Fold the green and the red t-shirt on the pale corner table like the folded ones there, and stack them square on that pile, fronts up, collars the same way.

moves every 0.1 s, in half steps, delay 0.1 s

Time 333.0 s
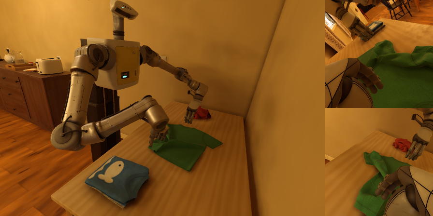C523 R499615413478597510547501588059t512513634i525588635m507589635r488589631e418588372 L561616483499600501552500585048t513481634i525417635m507417635r489416631e548555582

L598492496499512498500
L594494495499510498500
L560496498499506498500
L520496499
hold
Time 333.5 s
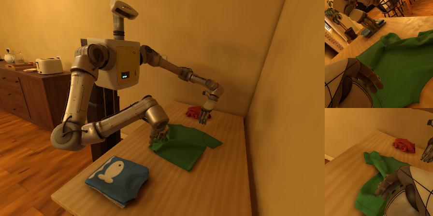C523 R499615413478597511547501588059t512513634i525588635m507589635r488589631e418588372 L582614481499600500559501581048t513481634i525417635m507417635r489416631e552553572

hold
hold
R501500502500502500500
R503500510499504504500
R506498521498506509500
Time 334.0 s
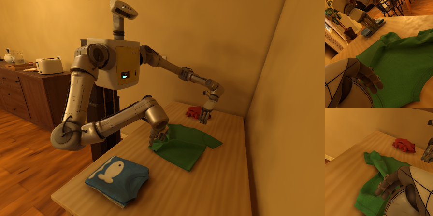C523 R499615414478597511547501588059t512513634i525588635m507589635r488589631e418589373 L582614481500600500559500581048t513481634i525417635m507417635r489416631e552553572

R511496534498510515500 L499498502
R517496545497512519500
R521496554496516522500
R524494564492520525500e566498513
R525492574490524530500e574494513
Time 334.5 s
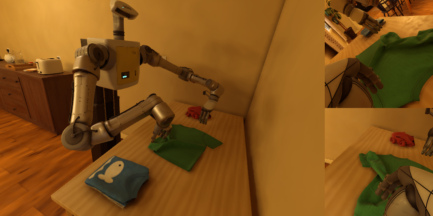C523 R503614424463592511556512582059t512513634i525588635m507589635r488589631e430590375 L582614482500600500559500581048t513481634i525417635m507417635r489416631e552553572

R525490582486526531500e584490518
R526490588481530530500e587488524
R525490593477532529500e593484528
R522490596472536526500e598478531
R521492598467540524500e599472535
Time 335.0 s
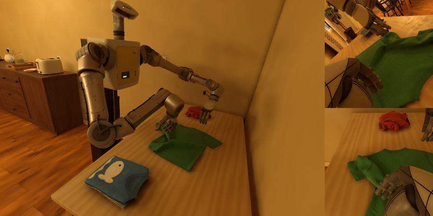C523 R509612446441581509567541562059t512513634i525588635m507589635r488589631e453586381 L582614482500600500559500581048t513481634i525417635m507417635r489416631e552553572

R518494597464544518500e600466539
R517496593462548513500e597460544
R516498587460550505500e594454547
R514502579458552497500e590450550
R513506571459552488500e585448551
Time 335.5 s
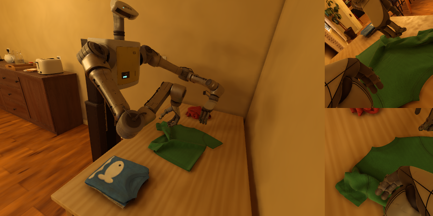C523 R514611469435575509576564514059t512513634i525588635m507589635r488589631e478575393 L582614482500600500559500581048t513481634i525417635m507417635r489416631e552553572

R513508561462552482500e576444552
R514508550464550475500e571442553
R515508539469548469500e564442553
R519508532473544464500e556446551
R519504524477540463500e549446549
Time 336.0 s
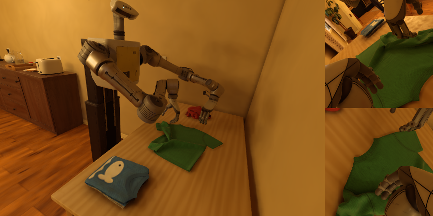C523 R520615483455589507580544460059t512513634i525588635m507589635r488589631e496561406 L582614482500600500559500581048t513481634i525417635m507417635r489416631e552553572

R519502517481536462500e542450547
R520500511486530462500e534456542 L498498499
R519498507490526465500e527460536
R516498504493520469500e521466532
R513496501494516472500e518472526
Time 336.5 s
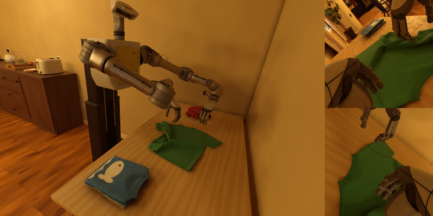C523 R527616487486599502574511433059t512513634i525588635m507589635r488589631e505550416 L582614482500600500559500581048t513481634i525417635m507417635r489416631e552553572

R509496502497512480500e512482520
R504496501499508488500e508486512
R502498499500504494500
hold
hold
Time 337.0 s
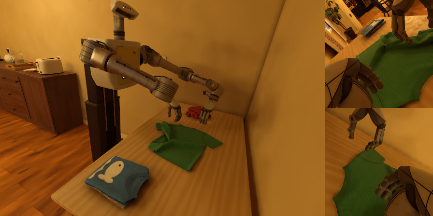C523 R529615487500600500569500428059t512513634i525588635m507589635r488589631e506547419 L582614482500600500559500581048t513481634i525417635m507417635r489416631e552553572

hold
R495508505499502498500t500503500i500499501m500499500r500498500 L494510487500502500500m500501500
R492520510498506499500i500498500m500498500 L491522474498504501500r500501500
R493526512498510499500t500504500i500499500m500499500r500497500 L489528466498506501500i500501500
R494524510499510498500t501510498i500495499m500497499r500496500 L490526470500506500500t500499500
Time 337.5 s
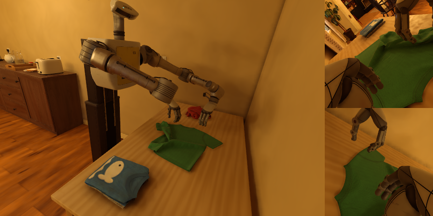C523 R529619488500600499566499425055t513516634i525587635m507587635r488587631e506550423 L581618477499600499561501579048t513481634i525417635m507417635r489417631e552556568

R494524510499510498500t500502500i500498500m500497500r500497500 L489526474500506500500t500496500i500502500m500501500
R494524508498510499500t500503500i500497500m500498500r500496500 L489524476498506501500t500499500i500501500
R494522508498510499500t500510499i500493500m500496500r500498500 L491522482498506501500
R493520506499508498500t500499500i500497500m500498500 L492522486498506501500
R495520504t500504499i500497500m500497500e498506509 L493520489499504498500
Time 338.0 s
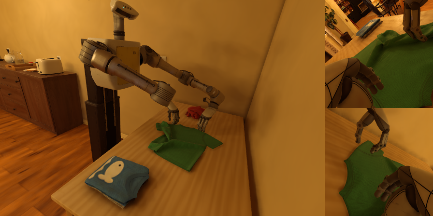C523 R528625491501600498560497420039t515526634i525580635m507583635r489583631e504556428 L579625472498600498565503576046t514480634i525418635m507418635r489417631e552560561

R497518503500502500500t499494500i500502500m500499500 L493520491
R497518505 L496518493
R495518504 L495518495
R497516503 L494518493
R497514503e490522501 L495518495
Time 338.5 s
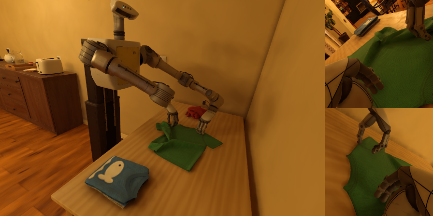C523 R528630492501600498559497419045t514520634i525582635m506582635r489583631e504558430 L578630470499600498566502575046t514480634i525418635m507418635r489417631e551563559

R496514501e485530498 L497516497
R496514501e485528498 L498512499
R498508499e491514498 L498506499
hold
R498500499 L498502499m500499500
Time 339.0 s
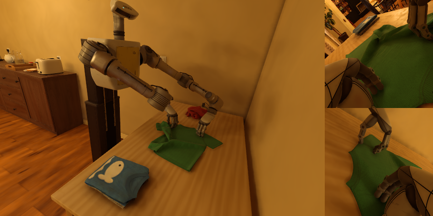C523 R527633492501600498559497419045t514520634i525582635m506582635r489583631e501563430 L578633470499600498566502575046t513481634i525419635m507419635r489417631e551564558

Rt500499501 Li500499500
Rt500501501i500499500m500499500r500498500 Lt500499500i500501500m500501500r500502500
R499500498t500504500i500498500r500495500 L495502497t500496500i500502500r500504500
R501502496t501517497i499491499m500495499r500494500 Lt501484497i499508499m500504499r500506500
R502502493t503529492i499484497m500491498r500495500 L495502495t502472493i499514497m499507498r500505500
Rt503530491i499483496m500490498r500496500 L495502495t503470491i499517496m499509498r500505500
R501500496t501521493i499486496m500491498r500495500 L495502495t501479494i499514497m500509499r500505500
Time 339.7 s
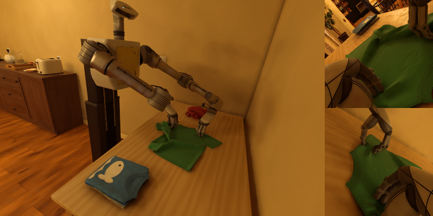C523 R528633491501600498559498419016t517540630i524571634m506575634r489577631e501563429 L577633469499600498566502575019t517461630i524429633m506424633r489423631e551564557

R501498496t499511497i499491498m500492499r500494500 L495500495t499489497i499510498m500508499r500506500
R502498493t499507498i499492498m500494499r500494500 L493498496t499493499i499508499m500507500r500506500
R502498493t499508497i499491498m500495499r500495500 L493498496t499492498i499509498m500506500r500506500
R502498493t499509497i499489498m500495500r500495500 L493500496t499490496i499510497m500506499r500506500
R500498494t499509496i499489497r500496500 L492500494t500489496i499512497m500506499r500505500
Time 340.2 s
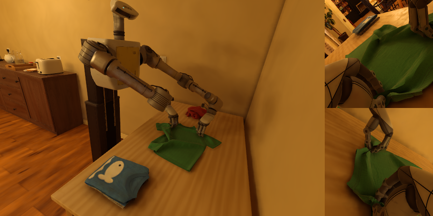C523 R529633490501600498559498419000t519549628i524565633m507566632r489568632e501562428 L577633468499600498566502575000t519451628i524436633m506434633r489432632e550564557

R500498494t500512495i499487496m500495499r500496500 L492500494t500489495i499512496r500504500
R502500493t500514495i499487496m500495499r500496500 L492500494t500488495i499513496m500506499r500503500
R503500495t500514494i499486495 L492502494t500486494i499513495m500506498r500503500
R503500495t501515494i499485495m499495499r500497500 L492502492t500485494i499514495m500506498
R502500493t501516493m499494498r500497500 Lt501484494m500506498r500502500
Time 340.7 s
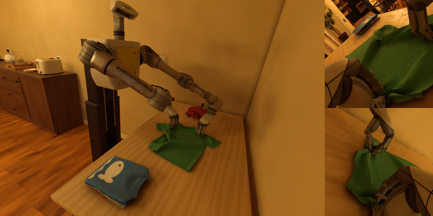C523 R530633489501600498559497419000t519549630i524564634m507563634r489563632e501562427 L575633467499600498566502575000t519451629i524437634m506437634r489438632e550565556

Rt501516493i498484495 L495502495t501484494i498514495m500507498r500502500
R501500496t501517492i498484494m500494498r500498500 L495502497t501484493i498515495r500502500
R499500498t501517492m500493498 Lt501483492i498516494m499508497r500502500
Rt501518492i498483494r500498500 Lt501482492m499509497r500502500
R499500498t501518491 L496504499t501482492i497516494
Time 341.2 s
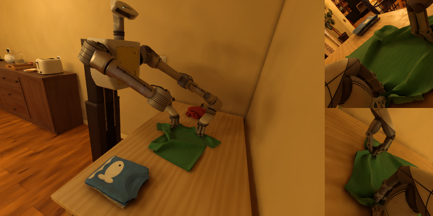C523 R530633488501600498559497419000t519549631i525563635m506561634r489559632e501562426 L575633466499600498566502575000t519451630i525438635m506438635r489441632e550565556

Rt501519491m500493497 Lt501481491r500502500
Rt502520491i497483493r500499500 Lt501481491i497517493m500509496
Rt502520491m500493497 Lt501480491
Rt502520491r500499500 Lt501480491
Rt502520491m500492497 Lt502480491
Rt502520491i497482493 Lt502480491r500501500
Rt502520490r500499500 Lt502480491m499509496
Rt502521490 Lt502480491
R497500497t502521490i498481492m499491496 L498502499t502480490i497518493
R496488495502496499500t502521490 L499492498502496499500t502480490
R497476490502492499500t502521490r500499500 L502478499502492499500t502480490
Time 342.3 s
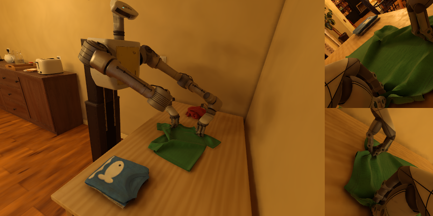C523 R530633488501600498559497419000t518549631i526563636m506561635r489557632e501561425 L575633466499600498566502575000t519451631i525438635m506439635r489444632e550565556

R498466486501490502500t502521490m500491496 L504466499502490499500t502480490m500509496
R498462484501490502500t502522490e512468474 L503460497500490500500t502479490m500509496r500501500
R499460482501490502500t502522490 L505458496499490498500t502479490
R502458479502490499500t502522489 L507458496501490498500t502479490i497519492
R504458476502492499500t502522489r500499500 L509458493502490499500t502479490
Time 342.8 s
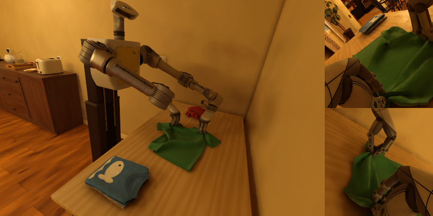C523 R531624484501600499566499425000t519549632i528562636m506561635r489556632e503554418 L577625466500600499559501581000t518451631i524438636m506440635r489445632e552561559

R503456474500490500500t502522489 L509456493502490499500t502479490m500509496
R502454470498486501500t502522489 L511452493499486498500t502479490
R504452468497480497500t502522489e506450455 L511450495497480497500t502479490
R506448461496476495500t502522489e504440447 L512448492496476495500t502479490
R509446456496476495500t502522489 L514446492496476495500t502479490
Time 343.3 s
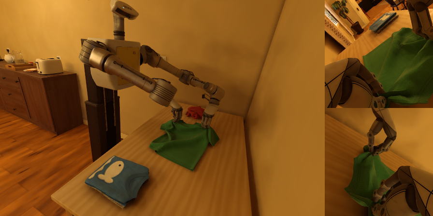C523 R532613477502600499575497434000t519549632i528562636m506561635r489555632e504543407 L580613464501600499547500588000t518451631i523438636m507440635r489445632e553556563

R511444449497478497500t502522489 L518442489496478495500t502478490r500501500e507476511
R514442446497478497500t502522489 L519440486496478495500t502478490m499509496e508474508
R516440444496476495500t502522489 L519440486496476495500t502478490
R516440444496476495500t502522489 L518442489495476495500t502478489i498520492m499510495
R518438443495476495500t502522489 L518438489495476495500t502478489i498521492
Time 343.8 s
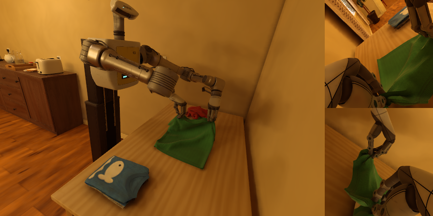C523 R536598463507600496587492452000t519549632i528562636m506561635r489555632e500528390 L585599461506600497528502596000t519451632i523437636m506440635r489446632e555551566

R518438445495478495500t502522489e468428436 L518438489496476495500t502478489
R522438444495476495500t502522489 L515436488495474495500t502478489r500501500
R524436444495474495500t502522489 L514436490495474495500t502477488
R527432441493472496500t502522489 L516432489492472494500t502477488
R529432440493470496500t502522489e442432441 L515432488492472494500t502477488
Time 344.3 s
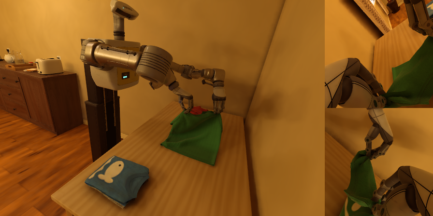C523 R542582449512599493595487473000t519549632i528562636m506561635r489555632e490510374 L590583458511599494506506600000t518451632i523438636m506441635r489446632e557546567

R531430440493470496500t502522489 L513432488492472494500t502477489m500510496
R533430439492472494500t502522489 L513432488492472494500t502477489
R535434440492472494500t502522489 L514434490493470496500t502477488i498521491
R536436442495472495500t502522489 L513436488493470496500t502477488m499510495r500501500
R535438447495472495500t502522489e444456470 L513440488492472494500t502476488i499522491
